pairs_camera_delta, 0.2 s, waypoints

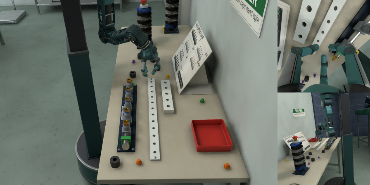R 53 -110 1485, 2 82 58, -100 1 4, 32, tips 0 -24 152, 21 12 152, -21 12 152. Base. Camera 895, -3 -81 -58

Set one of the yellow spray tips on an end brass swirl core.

position x=+44 y=-18 z=+44 rotation rx=+0.1 ry=-1.5 rz=-1.8 grip=+1 thumb thumb_x=+0 thumb_y=+0 thumb_z=+0 index index_x=-1 index_y=+0 index_z=+0 middle middle_x=+1 middle_y=+0 middle_z=+0 | base forward=+0 left=+0 turn_left=+0.0
